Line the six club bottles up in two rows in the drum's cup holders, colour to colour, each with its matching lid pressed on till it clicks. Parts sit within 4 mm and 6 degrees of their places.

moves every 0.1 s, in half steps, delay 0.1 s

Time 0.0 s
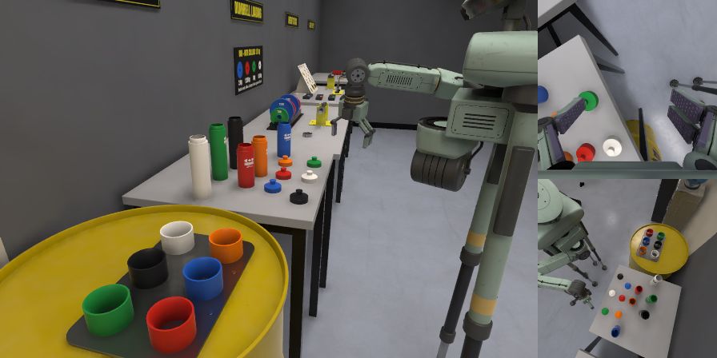C523 R571583538506597524575512435120e655538510

hold
B496502500
B485506500
B471512500
B458517500
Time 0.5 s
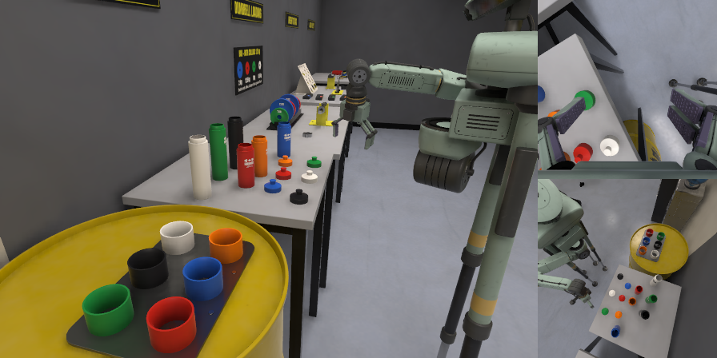C523 R573583535506597524575511435120e657538508

B450521500
B445523499
B448522499
B453520500
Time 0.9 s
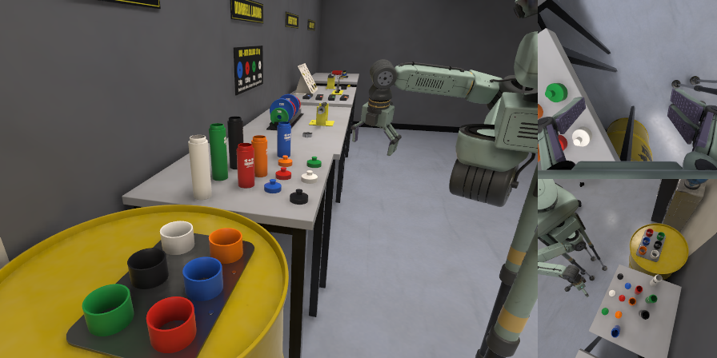C523 R587583516506597524575512435120e670538490

B463516500
B475510500
B489504500
hold
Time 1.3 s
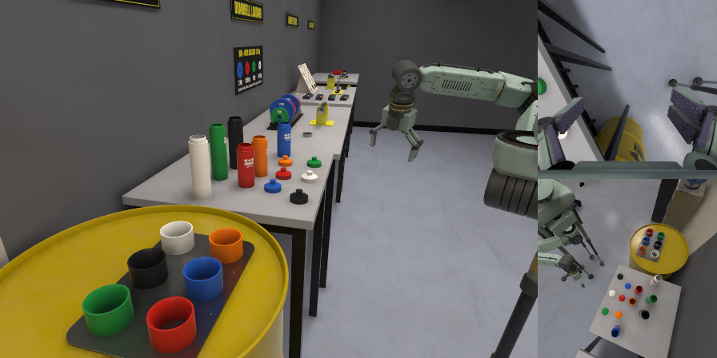C523 R597582503505597524575512435120e681538475

hold
hold
hold
hold
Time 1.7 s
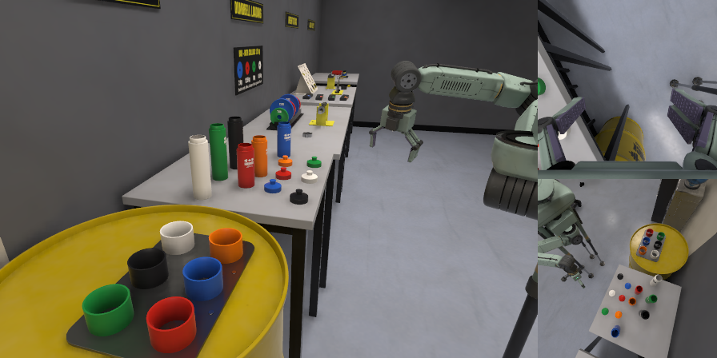C523 R596583504506597524575512435120e681538475

hold
R484492490503488497460
R469484478506478494460
R457478469507470493460
R453478468507468493462
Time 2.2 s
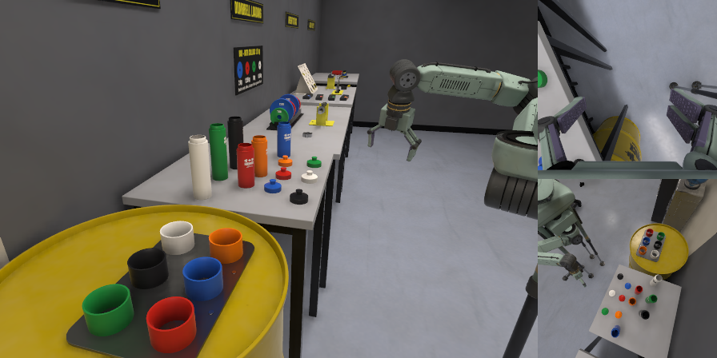C523 R593581501506596526580511442115e678537476

R453476468507466493500e459492522
R452476466508466494500
R453476468508466494500e459496522
R453476468508466494500e455498523
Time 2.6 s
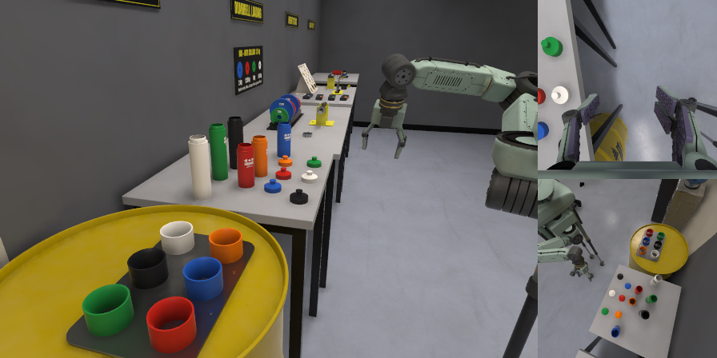C523 R583576494503594533593510464082e670534480

R453476468508468497500
R452476466510466499500
R452476466511466497500
R453476468511466497500e453498516
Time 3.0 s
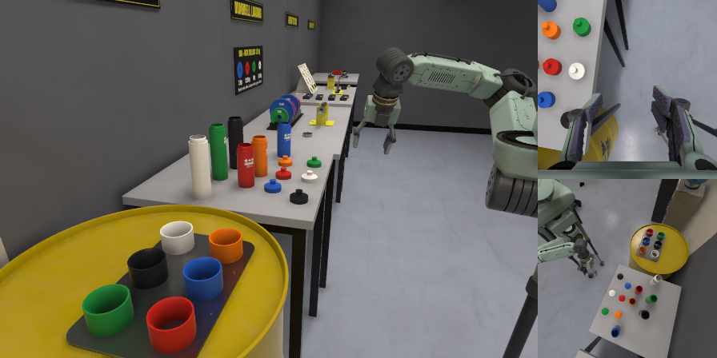C523 R573571487497592539599508488078e661533484

R453476468510468499500e455500515
R452478466510466499500e459494510
R450476468511466500500e462488505
R453476468510468501500e466488503
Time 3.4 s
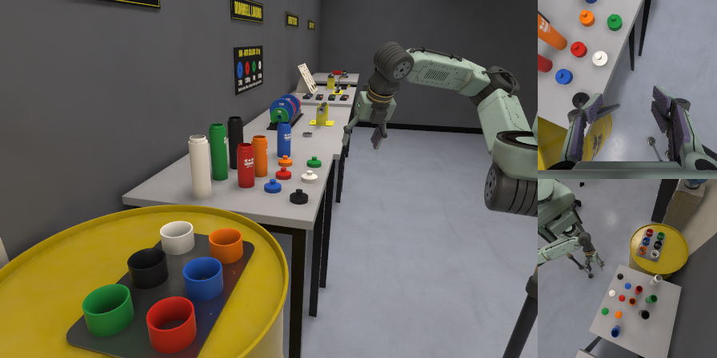C523 R563566480488589545599506514078e651531487

R453476468510468501500e466492503
R452476466510466501500e459504510
R450476465510466501500e456510513
R453476468509468503500e465504507
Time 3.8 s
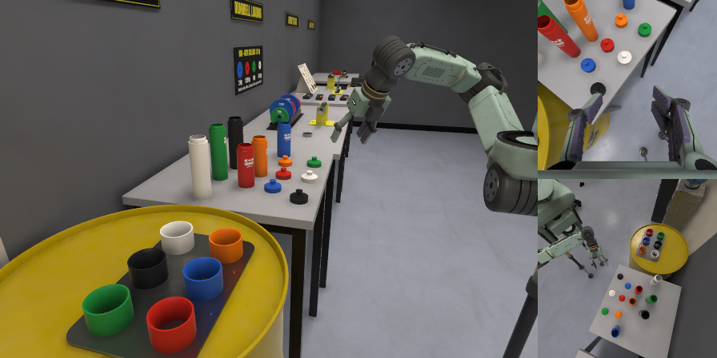C523 R554561474478585547594505534078e643530488

R453476468510468504500e469500503
R452476466509466506500e473498502
R452476466509466506500
R452476466509468506500
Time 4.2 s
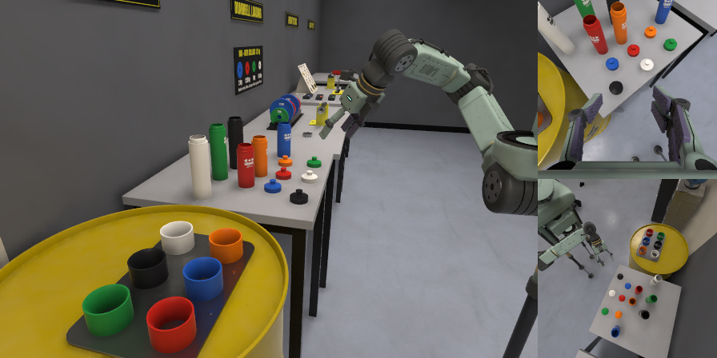C523 R542555466463581546581503559078e636530489

R452476466510468507500
R452476466509466508500
R452476466509466508500
R452476466507468507500e475506503
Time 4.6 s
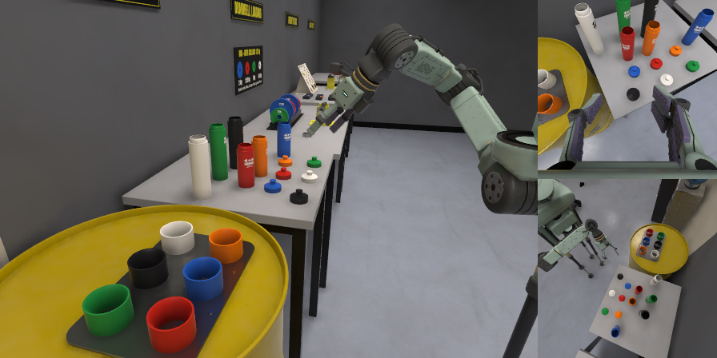C523 R533551459451577542566502575078e629531489

R453476465506468508500e476508502
R453476465506468508500e476512504
R459478471506470508500
R466482475504476507500
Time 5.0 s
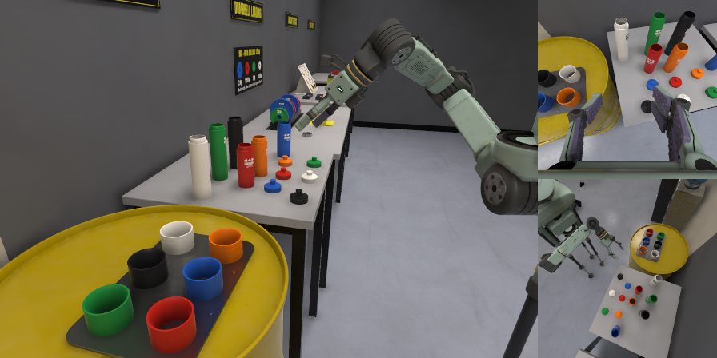C523 R522545451437571530544500590078e623533490

R480490486503486506500
hold
R500500500
hold
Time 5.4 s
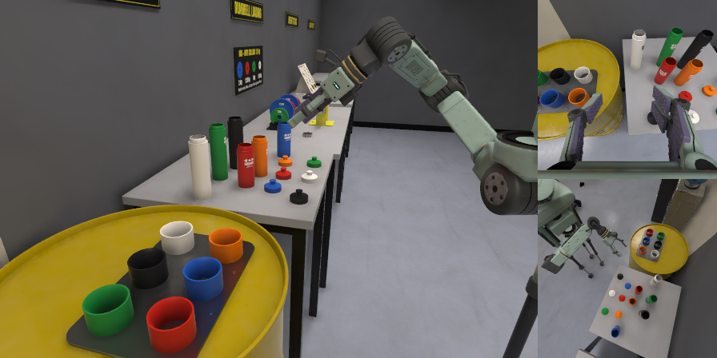C523 R517542448431568524533499594078e620534490

R497502503
R490508518
R481518537499502501500
R468528558499506501500
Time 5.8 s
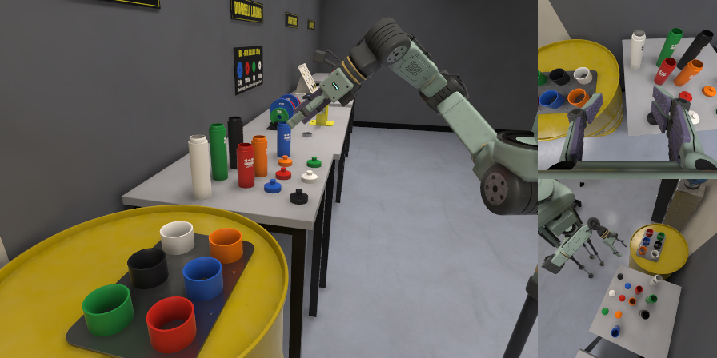C523 R517543448431568524533499594078e620535491

R458534574500510503500e501524510
R454538584501512504500e503522508
R454538587501512504500
R454538587503512503500
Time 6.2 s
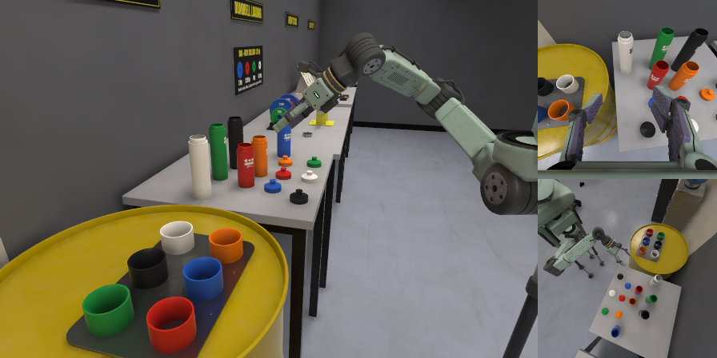C523 R509549461431567528538500593078e621541493

R451540587503514506500
R453538585503514506500
R453538585503512506500e484522504
R454536584503512503500
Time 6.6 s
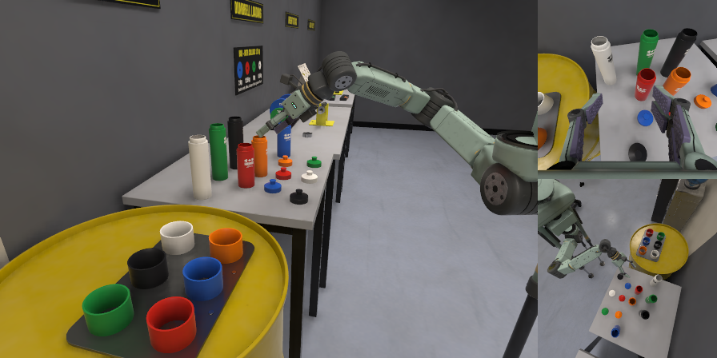C523 R498558482433565536547500588078e618547495

R457536578503512503500
R467528560501508504500
R476518541501504504500
R489508523501502501500
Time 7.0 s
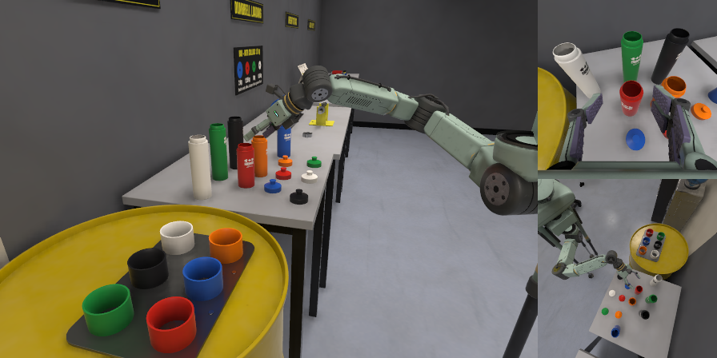C523 R489566498434563541553500585078e613551495

hold
hold
hold
R492514506
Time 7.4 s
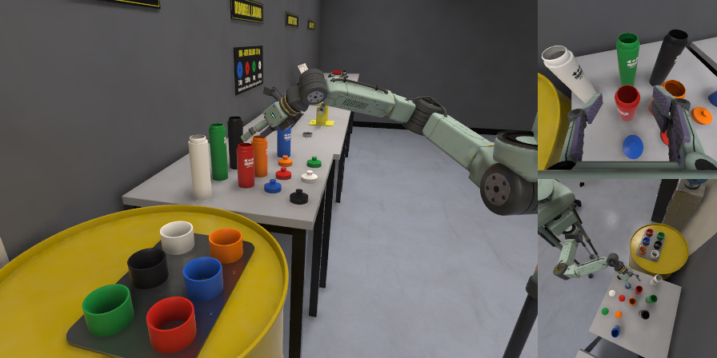C523 R488567501434562542554500584078e613553495

R479532513
R469554520
R466566520
R473572519e484534502
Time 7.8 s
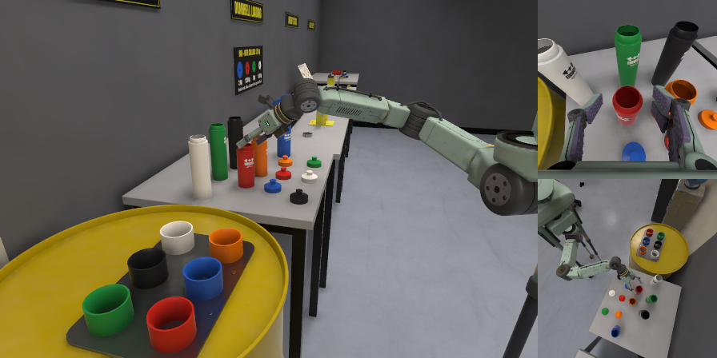C523 R483575504434563542554500584078e610556495

R480566511500500500462e493528501
R490550507
R497534503
R500518500
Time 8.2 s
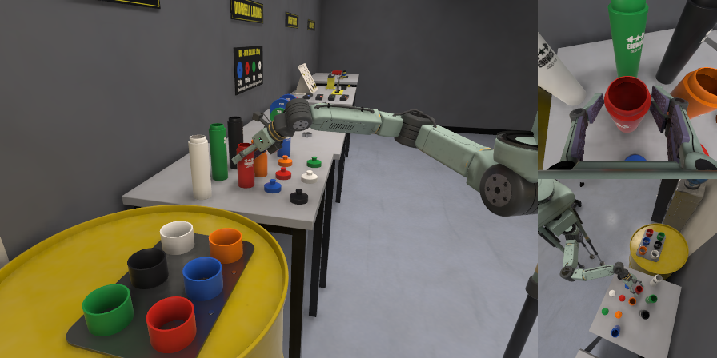C523 R479587506435563542554500584071e607562496

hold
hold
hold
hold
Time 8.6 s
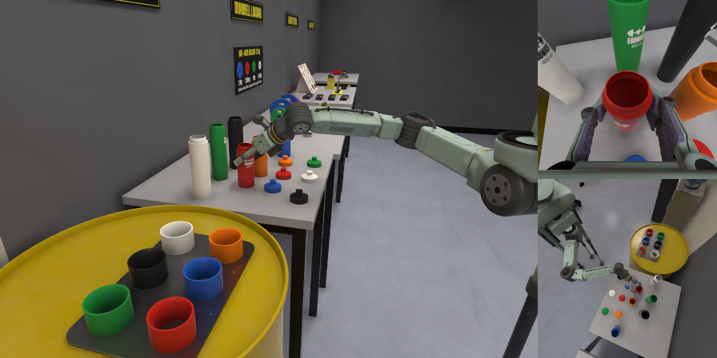C523 R479589506434563542554500584055e608564496

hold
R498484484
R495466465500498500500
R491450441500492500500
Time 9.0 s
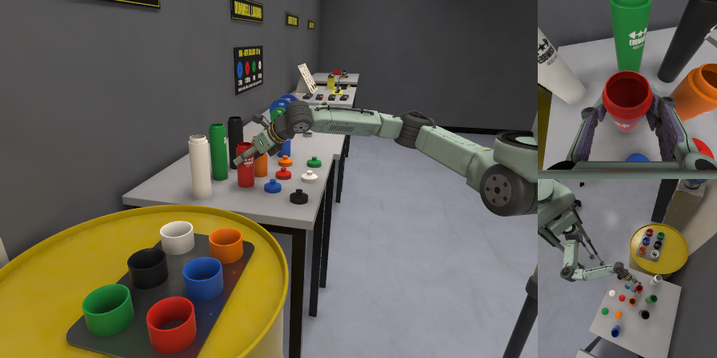C523 R479587504434563542554500584054e607563496

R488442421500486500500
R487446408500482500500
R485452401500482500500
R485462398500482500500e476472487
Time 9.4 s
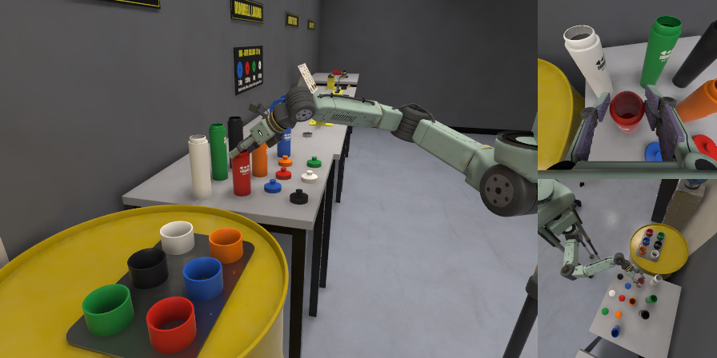C523 R477575487430562535545500589053e604558494

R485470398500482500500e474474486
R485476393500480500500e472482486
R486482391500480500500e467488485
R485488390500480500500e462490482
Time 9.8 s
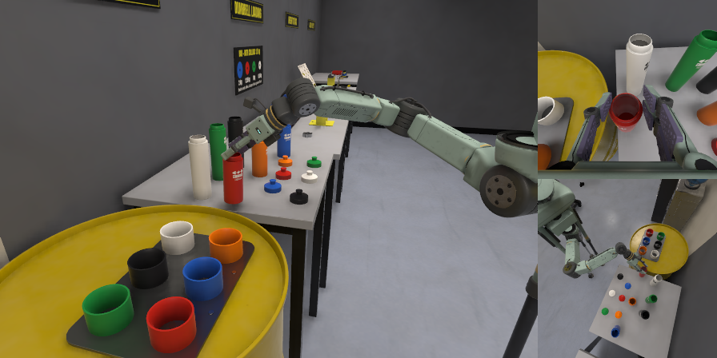C523 R474569465426562526533499595049e598553491

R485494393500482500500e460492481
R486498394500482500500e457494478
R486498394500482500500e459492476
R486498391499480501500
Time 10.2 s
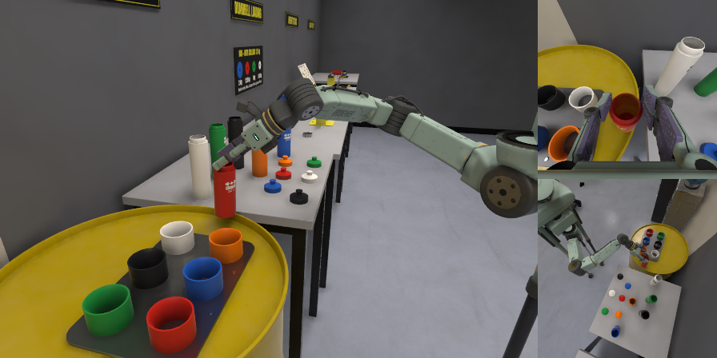C523 R471568442423562516520499598049e589550486

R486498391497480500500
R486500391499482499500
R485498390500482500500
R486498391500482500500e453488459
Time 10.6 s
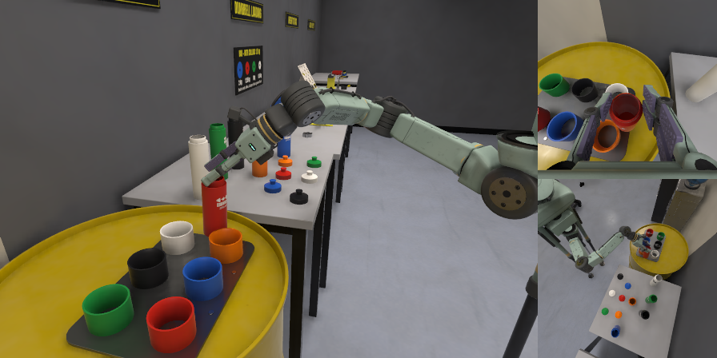C523 R468568419422563505506499600049e579549480

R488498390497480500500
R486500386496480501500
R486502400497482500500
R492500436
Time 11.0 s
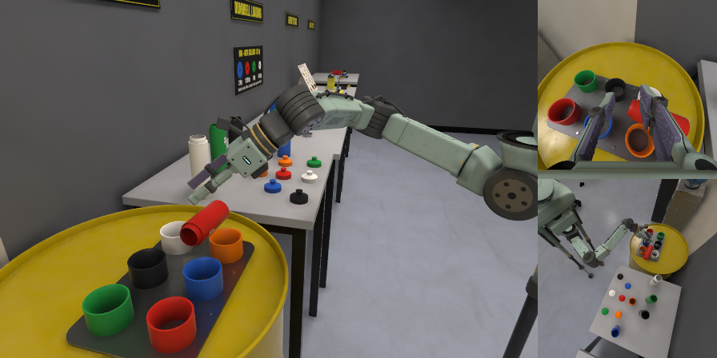C523 R465567395422562495493499600040e568548470

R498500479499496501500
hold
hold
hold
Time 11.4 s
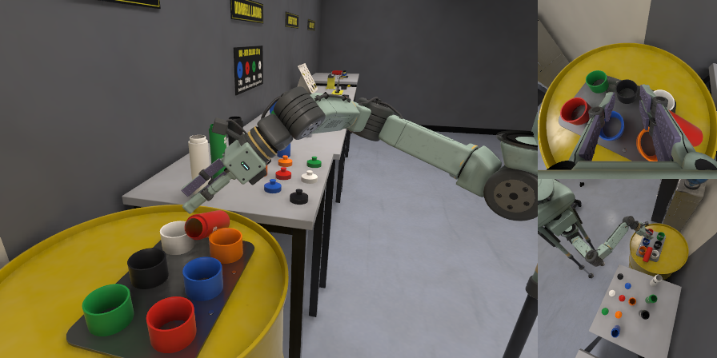C523 R465567390422562492489500599040e565548467

R499502507500514494538
R497504514501530487500
R497504514501536484500
R499504516498536484500
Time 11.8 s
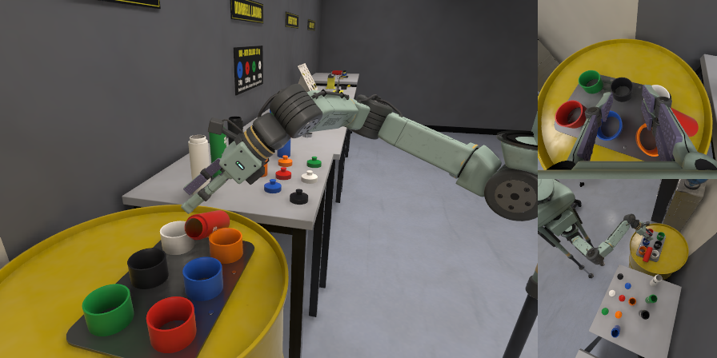C523 R464568392424565500499500600047e563546464

R499504516497534486500
R499506516497536486500
R499508516496536484500
R497508514496534484500
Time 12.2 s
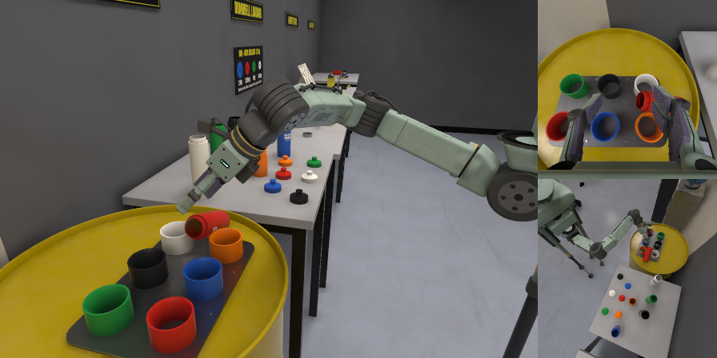C523 R464569395436574519529500596078e558542455

R497506514496536484500e481488456
R499506513494536486500e483488458
R499506513493536487500
R499510516491534489500
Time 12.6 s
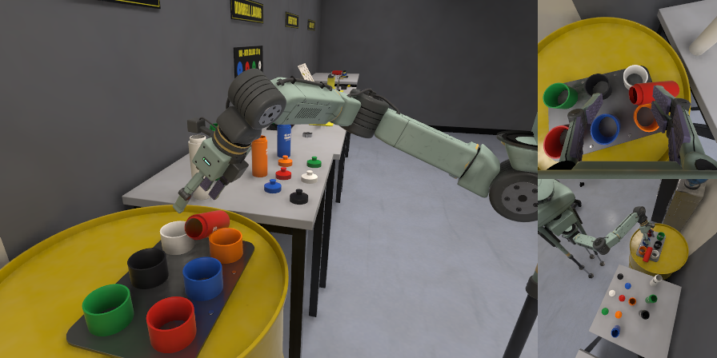C523 R464571398451582530552500585078e554540446

R499510513491536489500
R499508513491536489500
R500508511490534490500
R499510513487536490500
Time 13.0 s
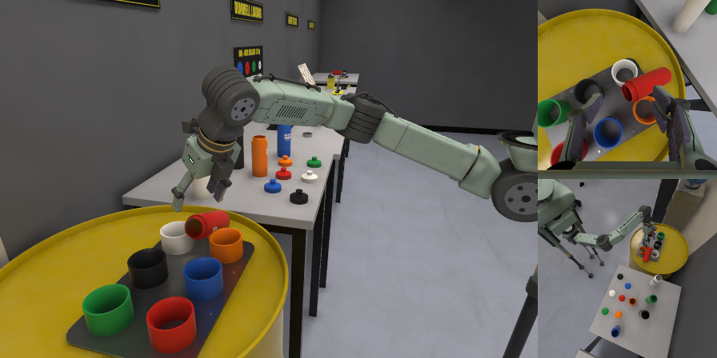C523 R463572401467588535573500568078e550541438

R499510513487534490500
R499510510489534492500
R499510510487536493500
R499510510487534493500
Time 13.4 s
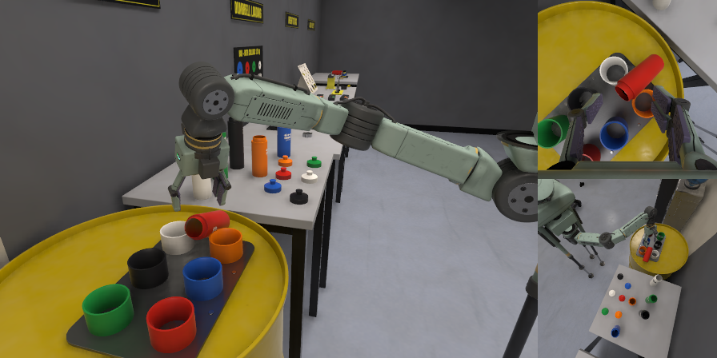C523 R463575404482593533588500547078e547543432

R497510511486534494500
R499510510487534496500e496500479
R499510510486534497500
R499508510486534497500
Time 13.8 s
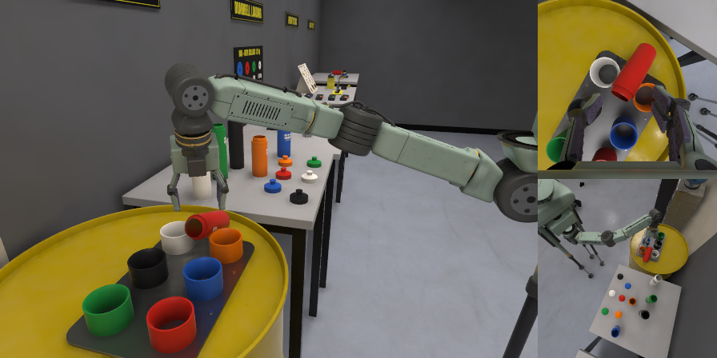C523 R463577406494596527597500524078e545545426

R499510510484536499500
R497512509486536500500
R497512511486536500500
R497510509484534502500
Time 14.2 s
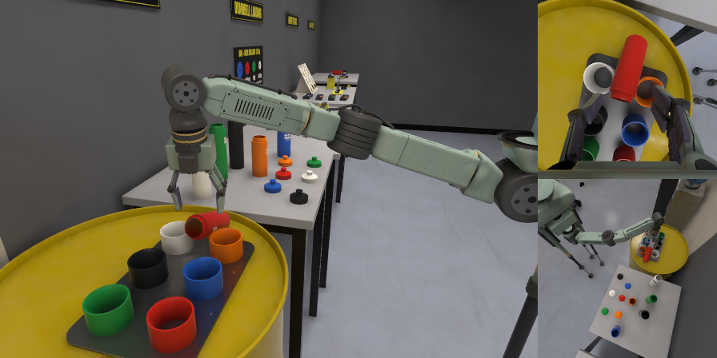C523 R462579408500598518600500500077e544546424

R499510507484534502500
R497510509486532503500
R497506506492520503500
R500502503
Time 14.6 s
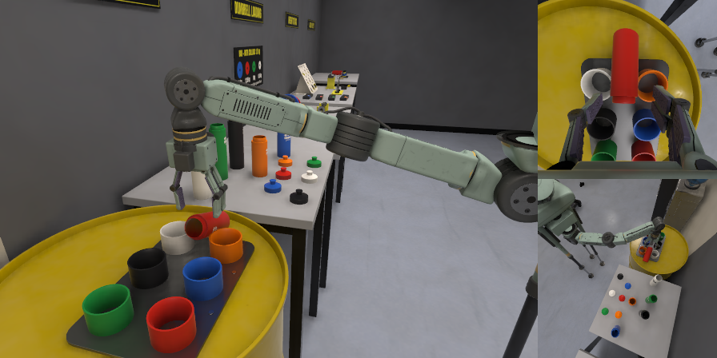C523 R462581410502600505596500473078e544548426

R501500499500500500500
hold
R499504501
R497518506
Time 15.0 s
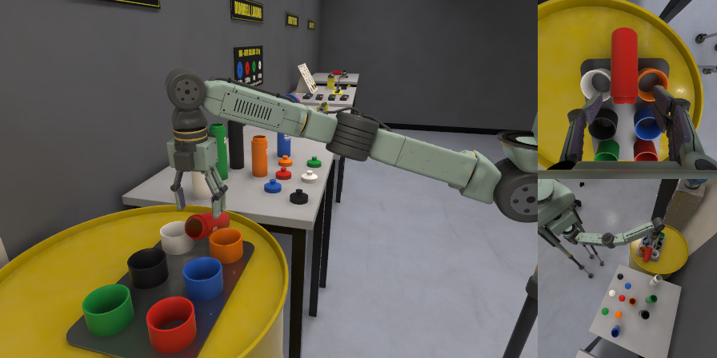C523 R462581410501600505596500472078e544549427

R496534510
R494548509
R497552506
R499542504e503518520
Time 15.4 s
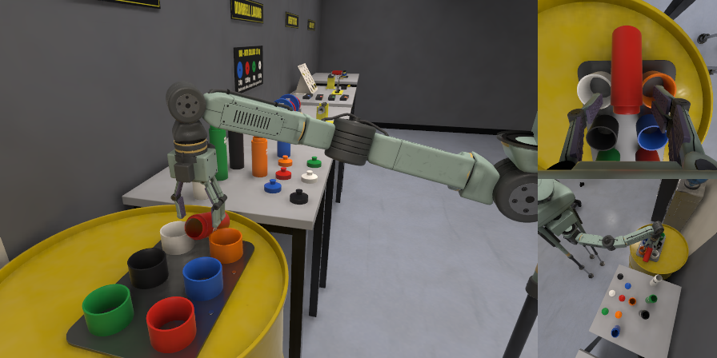C523 R461588411502600505596500472077e544552430

R499526501500500500462
R500512500
R500506500
hold
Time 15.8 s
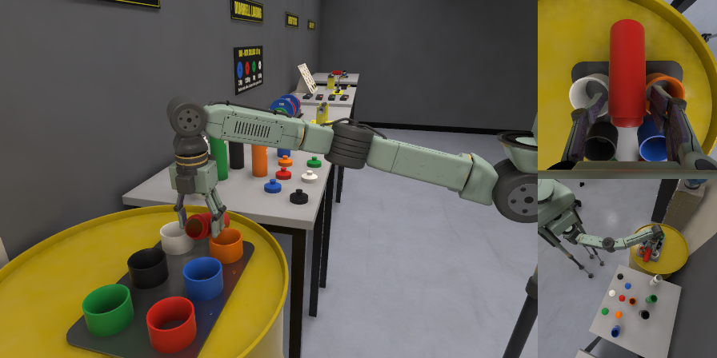C523 R461594411502600505596500473072e544555433

hold
hold
hold
hold
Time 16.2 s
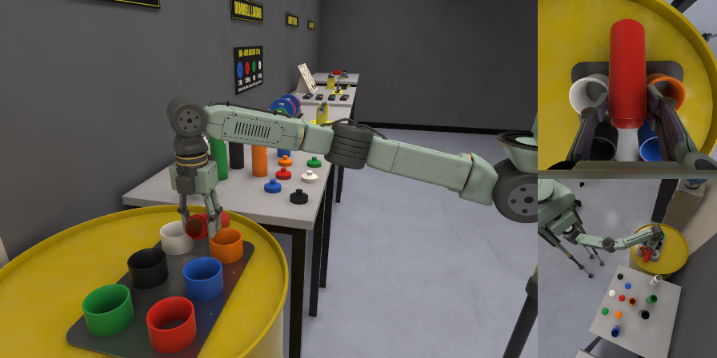C523 R461595412502600505596500472054e544555433

R503478497499502501500
R506454494496504501500
R507438490484508504500
R507434484475512509500
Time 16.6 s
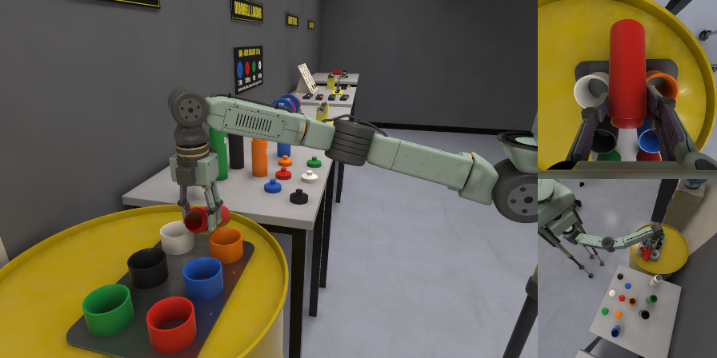C523 R462588411501600502596500470054e545553433

R505434477469516512500
R505436469468516513500
R505442460468516513500e517496542
R505450455468516513500
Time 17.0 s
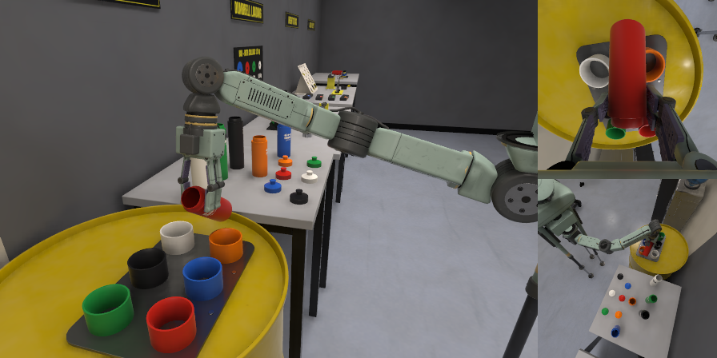C523 R463576406492598483592501461054e547551440

R502456446469516514500
R500466441470516516500
R498474434469516517500
R498482434470516519500
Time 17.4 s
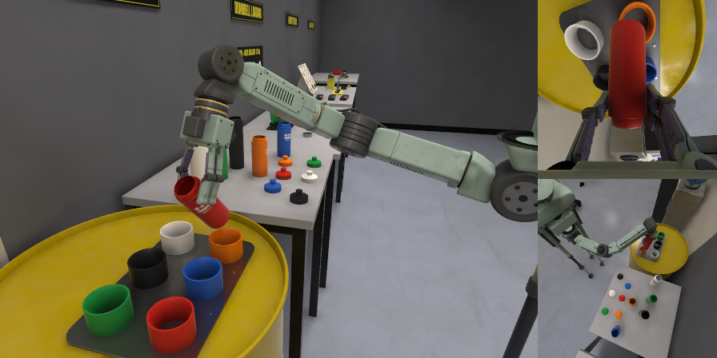C523 R463566393477590462586500449054e550553447

R498488431470516519500e510544530
R495494431472516520500e510544527
R494500429472516520500e509550523
R495504431473516521500e504552516
